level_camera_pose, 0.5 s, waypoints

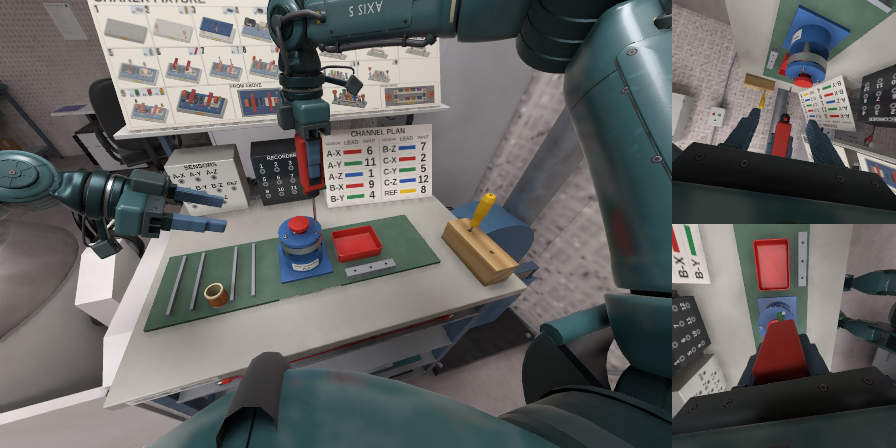R -52 209 405, 0 100 -1, 42 -1 -91, 42. L -211 250 308, 78 51 35, -41 0 91, 64. Base. Head -15 42. Camera 520, 0 67 74, 100 0 0
R487552351500600499542499409042 L447563327578551535459500591064 B500500500 E500500

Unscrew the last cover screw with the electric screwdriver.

R487558351500600499542499409032
